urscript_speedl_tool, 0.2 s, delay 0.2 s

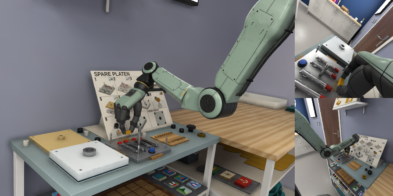R -51 317 946, -2 100 -3, -71 -4 -70, 11, tips 20 34 148, 21 73 150, 8 54 75, -14 51 67. Base. Camera 377, 2 19 98, 100 -9 0

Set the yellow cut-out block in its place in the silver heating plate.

speedl(in_tool([0.001, 0.002, 0.003, 0.00, 0.00, 0.00]), a=5)
rq_move(255)
set_thumb([0.000, 0.000, 0.000])
set_index([0.000, 0.000, 0.000])
set_middle([0.000, 0.000, 0.000])
set_ring([0.000, 0.000, 0.000])
set_base([0.000, 0.000, 0.00])
